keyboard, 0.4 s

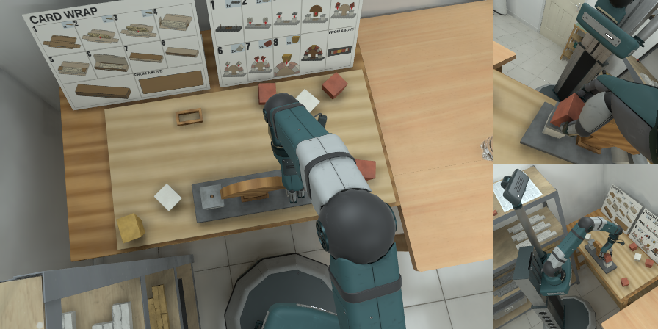R 135 945 166, 18 98 -1, 3 -1 -100, 45, tips 16 14 124, 21 73 125, 4 75 125. Base. Camera 1087, 1 98 22, 100 -1 0

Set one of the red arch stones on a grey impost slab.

> d1 z4 thumb -1 -26 4 index 0 18 3 middle 0 12 2
